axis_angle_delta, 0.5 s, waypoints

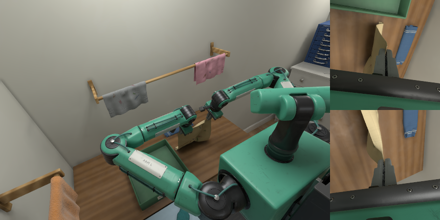R 525 -111 1028, 41 1 -91, 91 0 41, 2. L 521 97 1026, 41 -1 -91, 91 -1 41, 2. Base. Camera -105 431 1730, 74 -30 -60, -46 -88 -13

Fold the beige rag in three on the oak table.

right position: -4.6 0.0 -3.5; rotation: -0.01 1.00 0.00 3.9; gripper: 0.3
left position: -4.6 0.1 -3.5; rotation: -0.03 1.00 0.01 3.9; gripper: 0.4
base: 0.0 0.0 0.0
